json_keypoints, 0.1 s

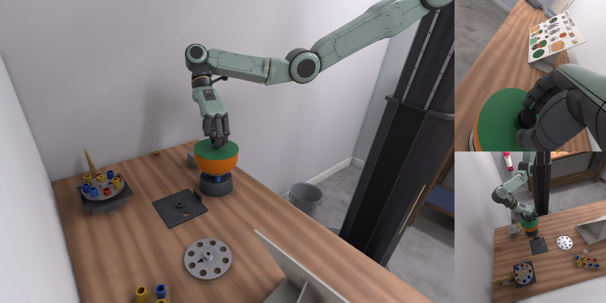R 702 -84 1054, 0 0 -100, -7 100 0, 39, tips 19 27 149, 31 85 150, 8 85 149, -13 48 79. Base. Camera 922 596 1401, -31 -82 -48, -94 34 3
{"arm": {"points": [701.7, -84.5, 1174.3, 704.0, -113.3, 1054.2, 699.7, -54.8, 1054.4], "thumb": [19.3, 27.2, 148.6], "index": [30.9, 84.6, 150.1], "middle": [8.1, 85.2, 149.5], "ring": [-13.3, 48.4, 79.4]}, "base": [0.0, 0.0, 0.000]}

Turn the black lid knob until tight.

{"arm": {"points": [702.0, -84.4, 1174.1, 703.9, -110.1, 1054.0, 700.3, -57.9, 1054.1], "thumb": [19.3, 31.2, 148.6], "index": [31.0, 79.6, 150.1], "middle": [8.1, 81.7, 149.5], "ring": [-13.3, 48.5, 79.0]}}
